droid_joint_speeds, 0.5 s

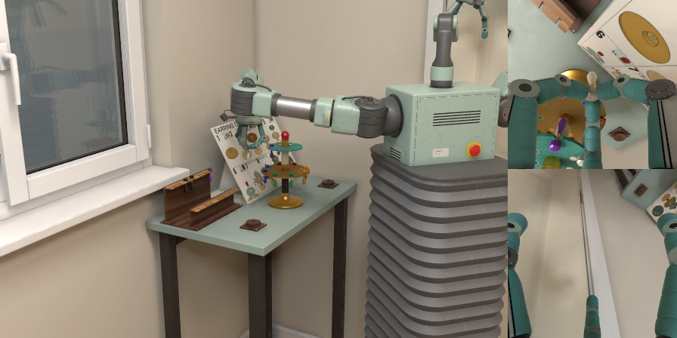R joints 2 146 75 101 -80 131 155, 207 -160 616, 42 0 -91, 65 70 30, 142, tips 0 -82 147, 71 41 147, -71 41 147. L joints 103 63 -99 86 -126 118 10, 488 465 194, -4 5 -100, 89 46 -1, 10, tips 0 13 132, 12 -7 132, -11 -6 132. Torso joints 393. Base. Camera -1546 959 729, 93 -23 -28, -25 -97 -2

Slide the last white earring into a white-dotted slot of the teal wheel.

[0.00, 0.00, 0.00, 0.00, 0.00, 0.00, 0.00, 0.00, 0.000, 0.000, 0.000, 0.000, 0.000, 0.000, 0.000, 0.000, 0.000, 0.10, -0.45, -0.08, 0.18, 0.15, 0.10, -0.63, 1.00, 0.000, 0.000, 0.000, 0.000, 0.000, 0.000, 0.000, 0.000, 0.000, 0.000, 0.000, 0.000, 0.000]
